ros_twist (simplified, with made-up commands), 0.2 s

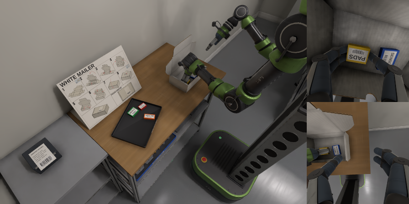R 492 -174 198, 37 2 -93, 3 -100 -1, 75, tips 0 -47 146, 12 46 147, -12 46 147. L 510 36 21, 9 3 -100, 15 -99 -1, 47, tips 0 32 145, 12 -31 146, -12 -33 147. Base. Camera 93 851 929, 40 -46 -79, -75 -66 1

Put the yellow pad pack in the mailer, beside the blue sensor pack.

right_twist: {linear: {x: 0.000, y: 0.000, z: 0.000}, angular: {x: 0.00, y: 0.00, z: 0.00}}
right_gripper: {position: 0.076}
right_thumb: {thumb_x: 0.000, thumb_y: 0.000, thumb_z: 0.000}
right_index: {index_x: 0.000, index_y: 0.000, index_z: 0.000}
right_middle: {middle_x: 0.000, middle_y: 0.000, middle_z: 0.000}
left_twist: {linear: {x: -0.002, y: 0.000, z: 0.000}, angular: {x: 0.00, y: 0.00, z: 0.00}}
left_gripper: {position: 0.050}
left_thumb: {thumb_x: 0.000, thumb_y: 0.020, thumb_z: 0.001}
left_index: {index_x: 0.000, index_y: -0.018, index_z: 0.001}
left_middle: {middle_x: 0.000, middle_y: -0.021, middle_z: 0.001}
cmd_vel: {linear: {x: 0.000, y: 0.000}, angular: {z: 0.00}}
